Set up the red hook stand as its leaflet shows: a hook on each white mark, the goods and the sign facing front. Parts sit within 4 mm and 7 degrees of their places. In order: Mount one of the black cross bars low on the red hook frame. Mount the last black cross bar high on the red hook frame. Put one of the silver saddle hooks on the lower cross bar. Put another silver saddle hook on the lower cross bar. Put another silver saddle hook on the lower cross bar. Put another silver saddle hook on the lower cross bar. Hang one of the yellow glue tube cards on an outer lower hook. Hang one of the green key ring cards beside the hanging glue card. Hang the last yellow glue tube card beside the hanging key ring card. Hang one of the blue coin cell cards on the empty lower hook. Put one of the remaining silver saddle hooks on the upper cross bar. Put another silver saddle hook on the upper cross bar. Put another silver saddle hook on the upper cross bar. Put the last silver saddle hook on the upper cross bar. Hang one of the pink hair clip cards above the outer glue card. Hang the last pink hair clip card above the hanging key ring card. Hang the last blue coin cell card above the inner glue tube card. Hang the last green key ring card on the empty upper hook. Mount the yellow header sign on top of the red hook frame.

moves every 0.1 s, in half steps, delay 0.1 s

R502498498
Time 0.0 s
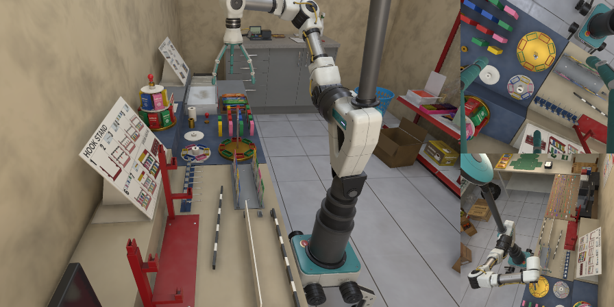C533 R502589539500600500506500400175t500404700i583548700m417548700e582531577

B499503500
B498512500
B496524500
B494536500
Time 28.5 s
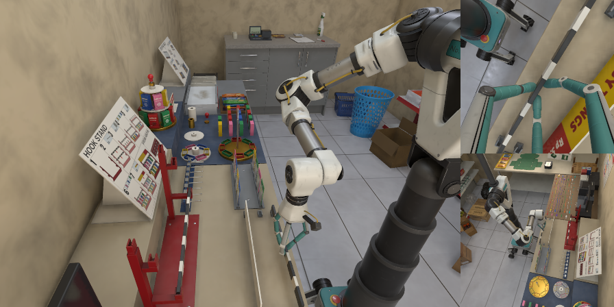C533 R543675387496600499400496494016t500492700i516508699m485509700e556584476

R490482497e488484502
R473466498
R445444496502500498500
R423432497
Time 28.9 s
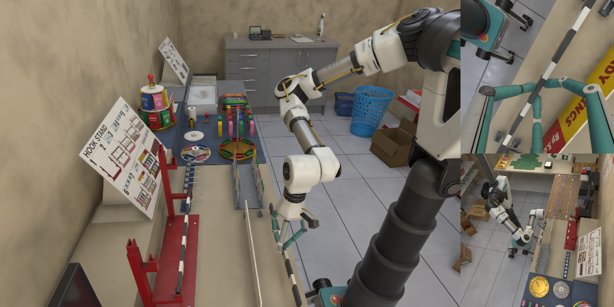C533 R540671386496600499400496494016t500492700i516508699m485509700e554582476

R407420497
R400416496502500498500
R398414496501500496500e462440487
R398414496e461438481
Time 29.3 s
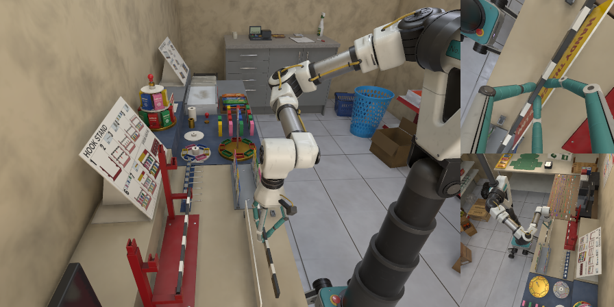C533 R523658386498600500400498494016t500492700i516508699m485509700e548574474

R398414496502502498500e463440479
R398414496502502498500e466444473
R398414494e467446466
R398414494501500496500e468446460
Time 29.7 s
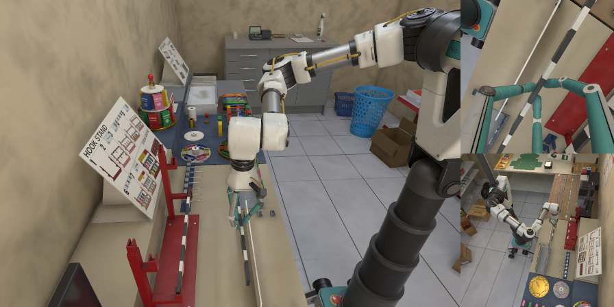C533 R505643386500600501400500495016t500492700i516508699m485509700e541563470

R398414494e469446456
R398412492501502496500e470446446
R400412492e471444441
R402412490
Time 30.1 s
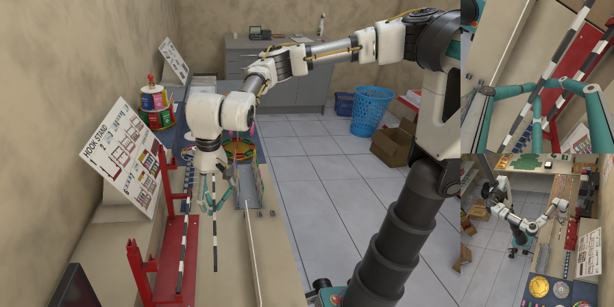C533 R486629385503600502400503495016t500492700i516508699m485509700e536554462

R402412492502500500500
R402414490502500498500
R403426488
R411444485
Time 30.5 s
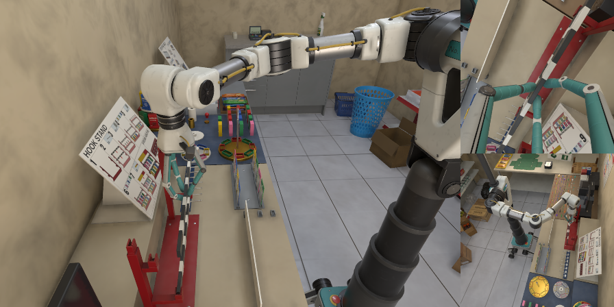C533 R468614384505600502400505496016t500492700i516508699m485509700e531544448

R437478487
R466506489
R487518496
R498512498
